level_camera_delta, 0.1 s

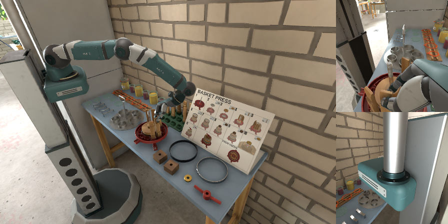R -97 552 776, -45 74 -49, -60 15 78, 0, tips 16 38 124, 17 56 125, 7 45 63. Base. Camera 1535, -4 55 84, 100 7 0

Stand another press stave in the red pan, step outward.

R501504492500502500500t500504499i500496499m500499500
